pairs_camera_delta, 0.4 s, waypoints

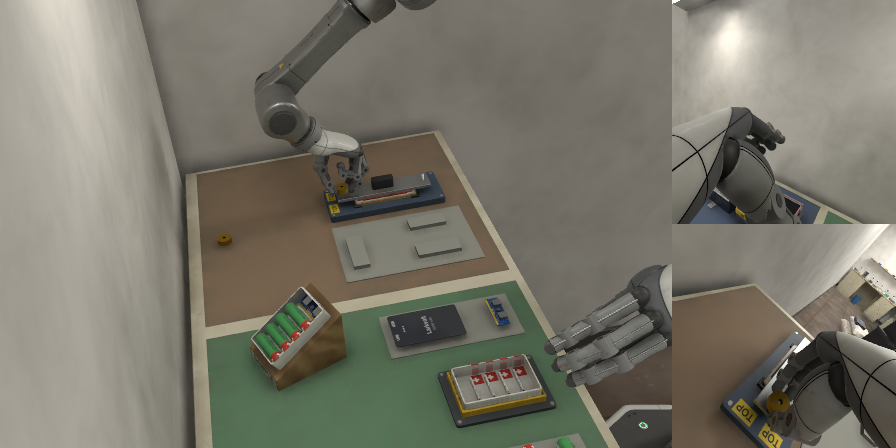R 13 -76 1642, 10 80 59, 92 -30 24, 19, tips 15 30 134, 26 66 135, 7 65 135, -11 43 65. L 244 111 843, -74 47 49, 47 -18 87, 104, tips 9 10 133, 25 -112 135, 7 -113 135, -11 -113 131. Base. Camera 944, -10 -81 -58

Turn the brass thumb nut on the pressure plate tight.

R: position x=+0 y=+1 z=-2 rotation rx=+5.3 ry=+43.5 rz=+32.1 grip=-14 thumb thumb_x=+1 thumb_y=+14 thumb_z=-4 index index_x=-1 index_y=-8 index_z=-2 middle middle_x=+0 middle_y=-8 middle_z=-4 ring ring_x=+0 ring_y=+1 ring_z=-3 | L: position x=+0 y=+0 z=+0 rotation rx=+0.0 ry=-0.1 rz=+0.1 | base forward=+0 left=+0 turn_left=+0.0
